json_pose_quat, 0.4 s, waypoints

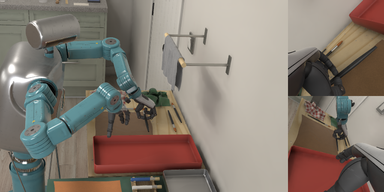R 401 -326 172, 0 0 -100, 57 82 -1, 96, tips 15 -12 123, 21 106 124, 4 106 125. L 569 -33 32, 0 0 -100, -100 -1 0, 1, tips 18 -34 106, 19 -56 108, 7 -45 64. Base. Camera 262 -1662 1019, 15 87 -46, 99 -14 8
{"right": {"position": [0.401, -0.326, 0.172], "rotation": [0.001, -0.296, -0.955, 0.002], "gripper": 0.096, "thumb": [0.015, -0.012, 0.123], "index": [0.021, 0.106, 0.124], "middle": [0.004, 0.106, 0.125]}, "left": {"position": [0.569, -0.033, 0.032], "rotation": [0.002, -0.712, 0.703, 0.001], "gripper": 0.001, "thumb": [0.018, -0.034, 0.106], "index": [0.019, -0.056, 0.108], "middle": [0.007, -0.045, 0.064]}, "base": [0.000, 0.000, 0.000]}

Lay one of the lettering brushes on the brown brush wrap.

{"right": {"position": [0.402, -0.326, 0.173]}, "left": {"position": [0.499, -0.034, 0.032], "rotation": [0.001, -0.712, 0.702, 0.003], "gripper": 0.000, "thumb": [0.018, -0.038, 0.105], "index": [0.019, -0.051, 0.106]}}
